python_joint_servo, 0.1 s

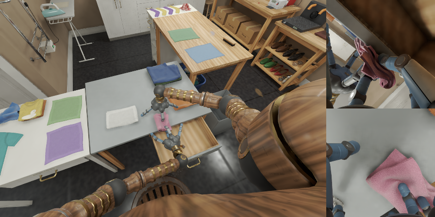R joints 48 51 -102 86 48 -75 -128, 666 -203 834, 8 -1 -100, -99 7 -8, 117, tips 0 -65 179, 146 0 157, 0 72 179, -146 0 157. L joints -16 15 -74 64 -60 -78 109, 512 -200 807, 95 0 -31, -31 0 -95, 4, tips 0 5 179, 129 0 171, 1 -18 181, -115 0 177. Torso joints 534. Base. Head -20 56. Camera 101 -27 1766, 52 -19 -83, -34 -94 0
right.servo_j([0.830, 0.899, -1.774, 1.501, 0.833, -1.317, -2.242])
right.gripper.move(0.117)
right.move_thumb(0.000, -0.065, 0.179)
right.move_index(0.146, 0.000, 0.157)
right.move_middle(0.000, 0.072, 0.179)
right.move_ring(-0.146, 0.000, 0.157)
left.servo_j([-0.280, 0.261, -1.293, 1.112, -1.048, -1.361, 1.902])
left.gripper.move(0.004)
left.move_thumb(0.000, 0.005, 0.179)
left.move_index(0.129, 0.000, 0.171)
left.move_middle(0.001, -0.018, 0.181)
left.move_ring(-0.115, 0.000, 0.177)
torso.move(0.534)
base.move(0.000, 0.000, 0.000)
head.move(-0.348, 0.977)

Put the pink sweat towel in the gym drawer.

right.servo_j([0.809, 0.907, -1.759, 1.465, 0.825, -1.291, -2.259])
right.gripper.move(0.096)
right.move_index(0.146, 0.000, 0.158)
right.move_middle(0.004, 0.051, 0.177)
left.servo_j([-0.282, 0.258, -1.292, 1.114, -1.044, -1.364, 1.900])
left.gripper.move(0.000)
left.move_thumb(0.000, -0.026, 0.153)
left.move_index(0.130, 0.000, 0.171)
left.move_middle(0.000, 0.033, 0.139)
left.move_ring(-0.116, 0.000, 0.177)
head.move(-0.346, 0.977)
